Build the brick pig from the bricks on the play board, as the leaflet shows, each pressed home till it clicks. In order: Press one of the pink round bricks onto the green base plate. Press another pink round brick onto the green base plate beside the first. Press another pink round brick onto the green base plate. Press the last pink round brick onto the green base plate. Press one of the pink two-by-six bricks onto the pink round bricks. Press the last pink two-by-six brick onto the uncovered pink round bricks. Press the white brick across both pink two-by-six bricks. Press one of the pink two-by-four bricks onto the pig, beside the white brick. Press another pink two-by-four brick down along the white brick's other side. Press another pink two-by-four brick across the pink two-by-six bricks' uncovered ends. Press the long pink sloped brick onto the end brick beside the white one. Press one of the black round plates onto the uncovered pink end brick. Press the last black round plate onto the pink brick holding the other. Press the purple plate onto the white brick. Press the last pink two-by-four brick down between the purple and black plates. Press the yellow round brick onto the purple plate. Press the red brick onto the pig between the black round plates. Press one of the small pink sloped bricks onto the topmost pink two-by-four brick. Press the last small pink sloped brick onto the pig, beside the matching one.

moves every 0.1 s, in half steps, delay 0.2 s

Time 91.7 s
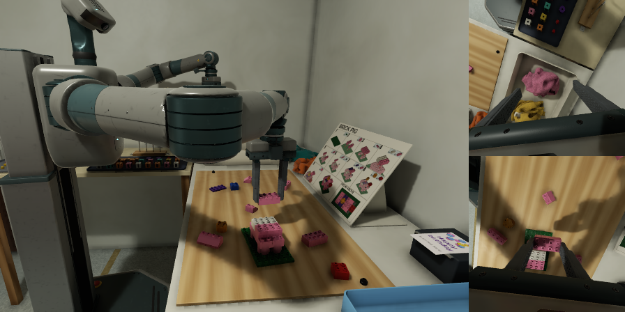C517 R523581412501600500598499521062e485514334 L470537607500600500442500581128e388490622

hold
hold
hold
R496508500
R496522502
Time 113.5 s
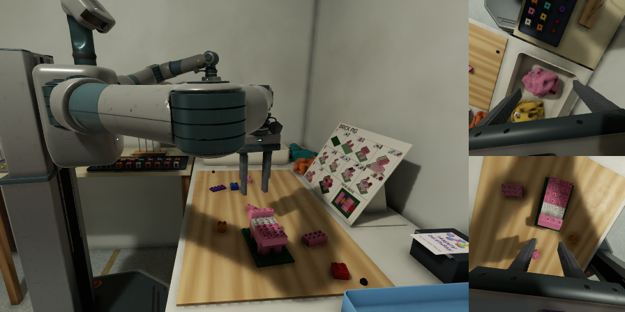C517 R514577426500600500407500462034e495511347 L470537607500600500442500581128e388491623

R447512646502460500500
R447518646502460500500
R447518646502460500500
R447520644502460500500
R447520644502462500500
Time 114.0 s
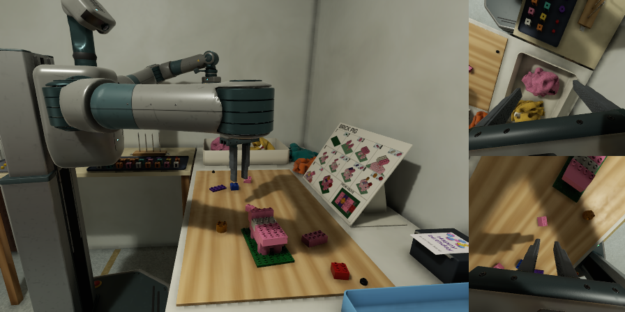C517 R504580457500600499422500437034e507512375 L470537607500600500442500581128e388491622

R447522644502462500500
R447522644500460500500
R447522644500460500500
R449522644502460500500
R449522644502460500500
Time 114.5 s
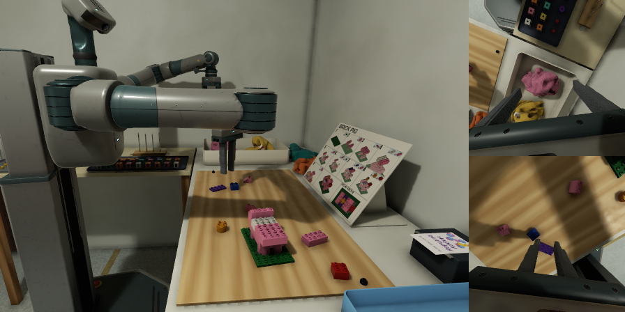C517 R493585487500600499443499418034e511516408 L470537608500600500442500581128e388490622

R449522644502460500500
R447520642502462500500
R450520634502464500500
R456518622504468500500
R463518599504472500500
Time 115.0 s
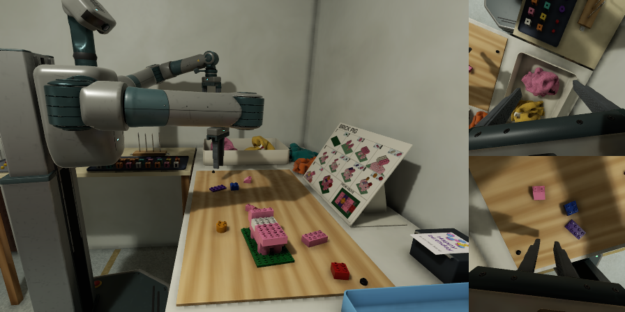C517 R482590518500600499468499405034e505520439 L470537608500600500442500581128e388490622

R473516579504478498500
R480514553502484498500
R487510534
R493506516
R496502506502498500500
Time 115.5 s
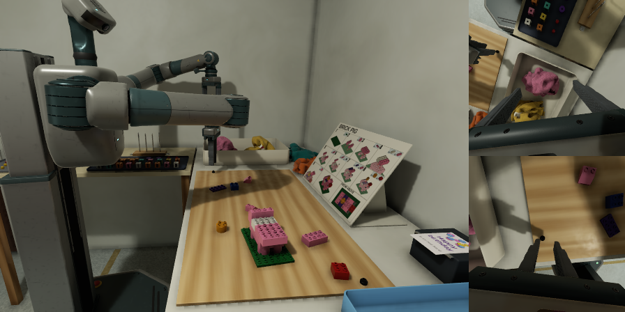C517 R476593536500600499485499401034e498522455 L470537608500600500442500581128e388490622

hold
hold
hold
R500520498
R500540500
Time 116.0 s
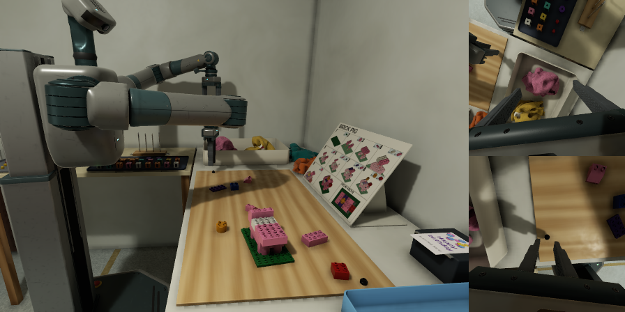C517 R475594538500600500487500401034e497522455 L470537608500600500442500581128e388490622

R500556500
R498554500
R498538496
R498518498500500500466
hold
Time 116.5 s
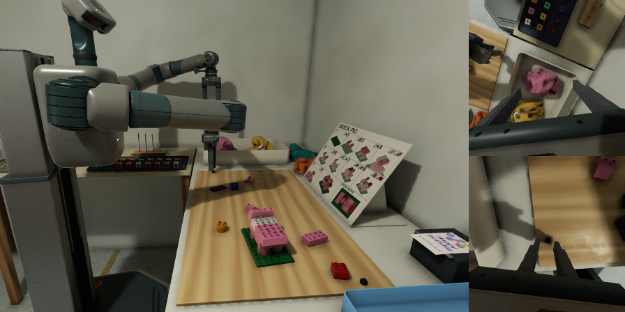C517 R476603538500600500487500401034e496528456 L470537608500600500442500581128e388490622

hold
hold
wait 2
R498486498
R500472494
R505460478500496500500
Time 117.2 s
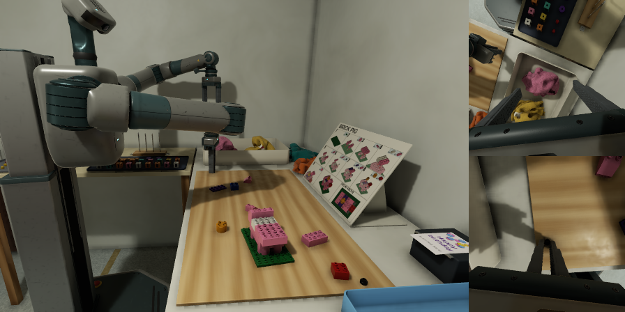C517 R475604538500600500487500401015e496528456 L470537608500600500442500581128e388490622

R511458458500492500500
R520460425500484500500
R527462395500478500500e545470406
R532464371500474500500
R537464357500472500500
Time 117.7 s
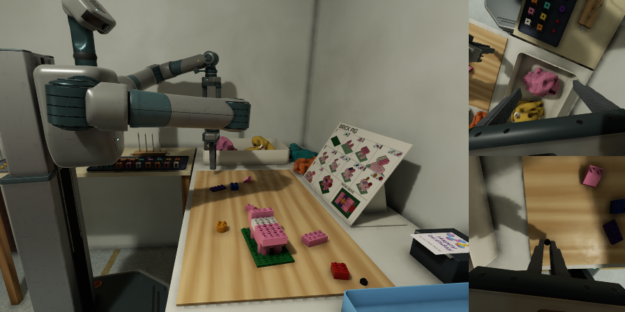C517 R478596528500600500494500400015e502523446 L470537608500600500442501581128e388490622

R539464349498470502500
R539464347498468502500
R539464347498468502500
R539466347498468500500
R539468347498470500500
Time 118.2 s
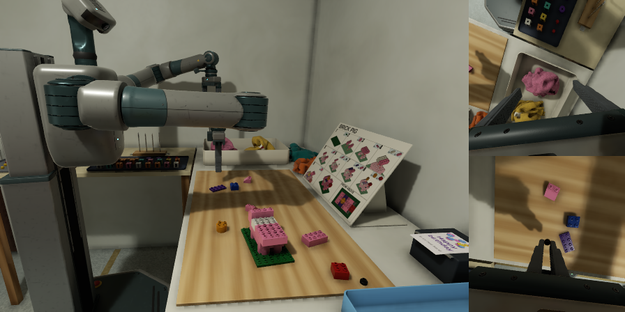C517 R487589498500600501515501401015e510517416 L470537608500600500442500581128e388490622

R539468347498470500500
R539468347498470500500e485474340
R539470347498468500500
R539472347498468500500
R539474347498468500500
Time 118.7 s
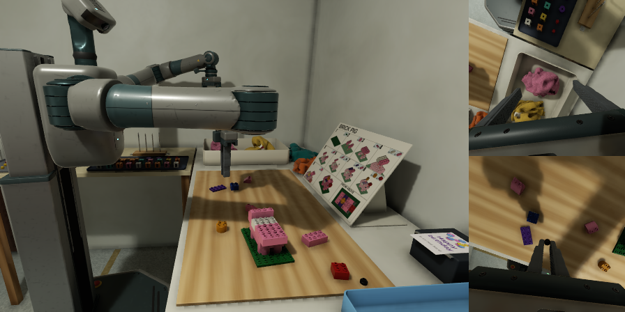C517 R495583467500600501537500407015e509513383 L470537607500600500442500581128e388490622

R539474347500470500500
R539478349500470500500
R539482349500470500500e425494358
R539488347498470500500e420496367
R539492347498468500500e414498375
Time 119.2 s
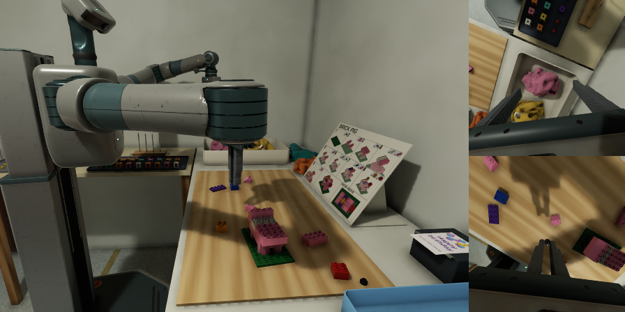C517 R504578435500600501557501418015e497511350 L470537607500600500442500581128e388491622

R541494347498468500500e412504387
R539498349498468500500e411508397
R539500351498470500500e413506411
R535502359498472500500
R532504373500474500500
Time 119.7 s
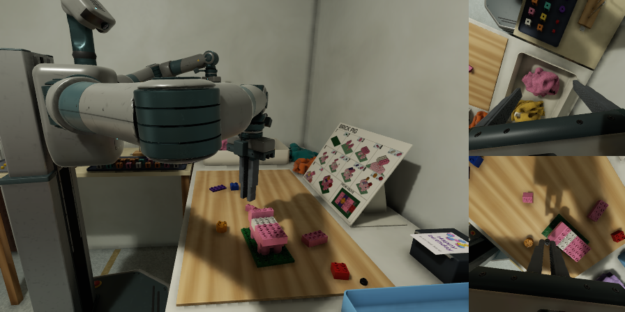C517 R512577404500600500574501432015e478511326 L470537607500600500442500581128e388490623

R527506393500478498500
R521510415500482498500
R514510442498488498500
R509510462498492500500
hold
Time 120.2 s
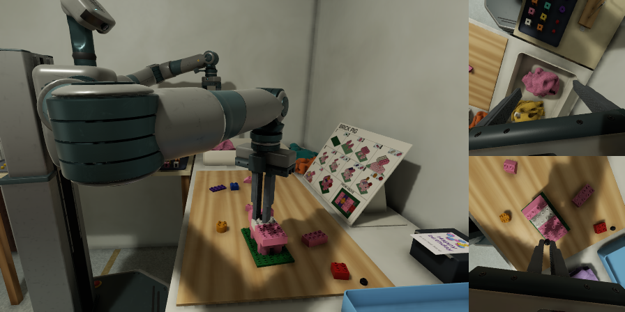C517 R518579383500600501583500444015e465513315 L470537607500600500442500581128e388491622

hold
hold
hold
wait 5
R498514500504500488500
R496530500505500476500
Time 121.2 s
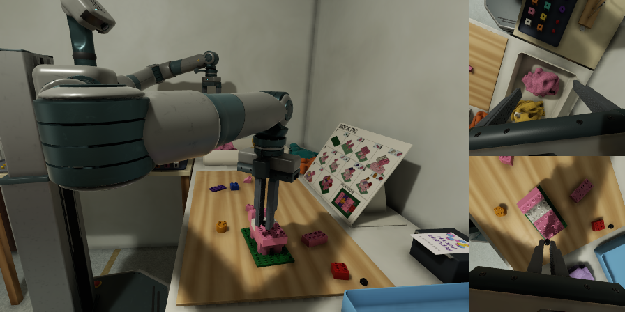C517 R519580380500600500584500446015e464513315 L470537607500600500442500581128e388490622

R494538500507500468500
R494536500507500468500
R496528500507500476500
R496520500
hold
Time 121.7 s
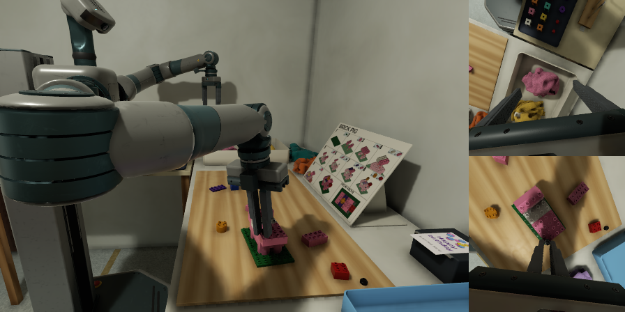C517 R518587380518598504583487445015e456516309 L470537607500600500442500581128e388490622

R498504500
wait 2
R500502500
R502502502
R504502502
R506502502
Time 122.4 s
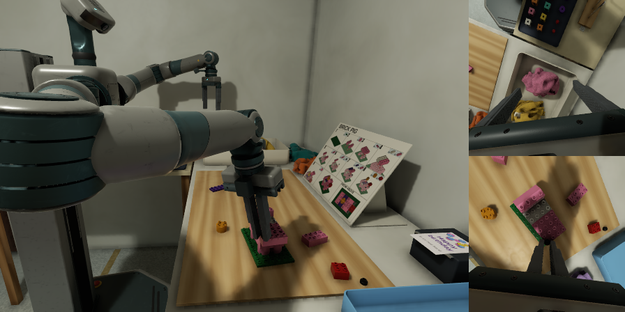C517 R518588380521598505582485445015e454516309 L470537607500600500442500581128e388490622

R504502502498498510500
R502498502497498516500
R502498502495500522500
R500498500495500524500
R498502502495500522500
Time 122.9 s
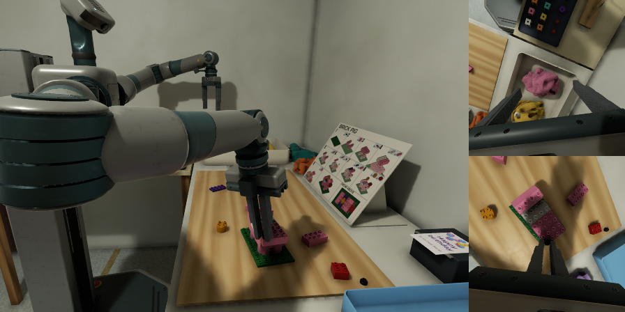C517 R519588380515599504583489446015e458516311 L470537607500600500442500581128e388490622

R498506502497500518500
R498506502498500512500
R498504502498500508500e518496511
R498504502498500506500e514492508
R498504502498500506500e512498510
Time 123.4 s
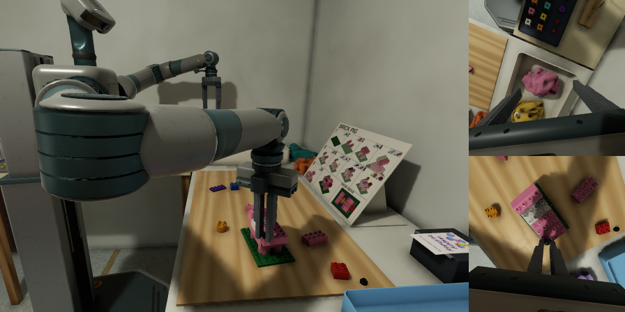C517 R519588381501600501584499446015e464516315 L470537607500600500442500581128e388490622

R496502500500500502500e506500504
R496500500
R496500500502500498500
hold
hold
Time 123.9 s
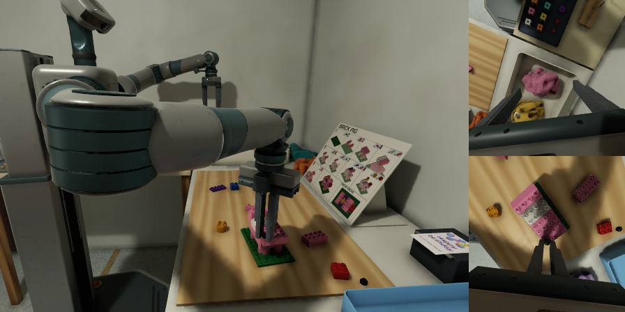C517 R519588381499600500584501446015e465515315 L470537607500600500442500581128e388491622

hold
R498500500500500500510
R498498500
hold
R498496500
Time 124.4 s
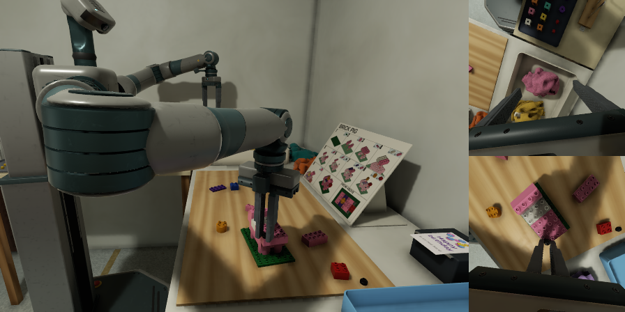C517 R519589381500600500584500446025e465515315 L470537607500600500442500581128e388491622

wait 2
R498488500
R498470500
R508458496500494500500
R526460489500484498500
R557472478500470500509
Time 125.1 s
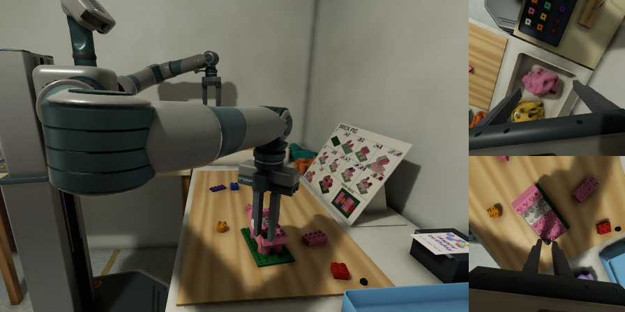C517 R519586381500600500584501446025e465514315 L470537607500600500442500581128e388491622

R589486467500454500500
R619498458500440500500
R638508451498430498500
R648518447498424498500e570504560
R652530445498422498500e578504571
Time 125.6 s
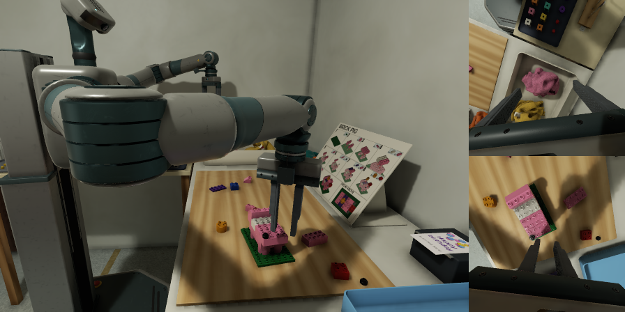C517 R535582375499600501596501471034e472514320 L470537607500600500442500581128e388491622

R646540445500426498500
R634544452500432496500
R609544458498444496500
R579540469498458496500
R549532480498474496500
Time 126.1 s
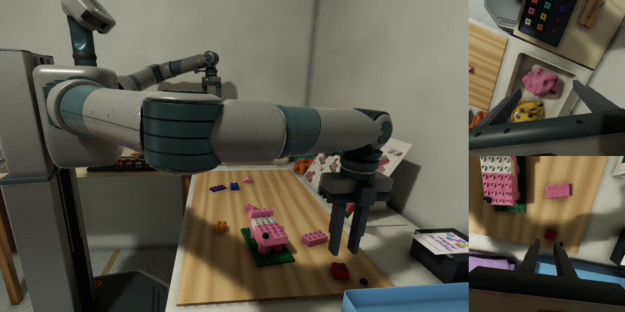C517 R565589365499600501597501523034e487516336 L470537607500600500442500581128e388491622

R524518489498486498500
hold
hold
hold
hold
